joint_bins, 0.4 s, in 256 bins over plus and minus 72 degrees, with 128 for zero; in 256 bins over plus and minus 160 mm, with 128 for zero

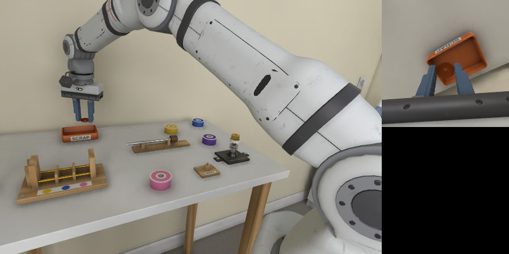R joints 9 55 56 -3 63 47, 782 -129 80, 10 -6 -99, 82 57 5, 29. Torso joints 471. Base. Camera 150 290 324, 45 -83 -34, -86 -50 9

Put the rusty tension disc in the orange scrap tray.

126 140 106 127 136 89 53 128 128 128 128
